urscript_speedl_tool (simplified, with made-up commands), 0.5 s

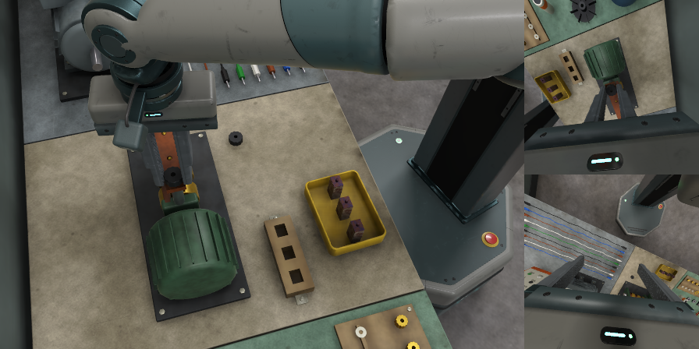R 59 364 835, 0 100 0, 52 0 -85, 128. L -107 569 359, 0 100 0, -100 0 -9, 25. Camera 763, 1 85 53, 100 -2 0

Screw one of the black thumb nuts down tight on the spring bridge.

right: speedl(in_tool([0.000, 0.000, 0.000, 0.00, 0.00, 0.00]), a=5)
right: rq_move(0)
left: speedl(in_tool([-0.001, 0.000, 0.000, 0.00, 0.00, 2.07]), a=5)
left: rq_move(255)
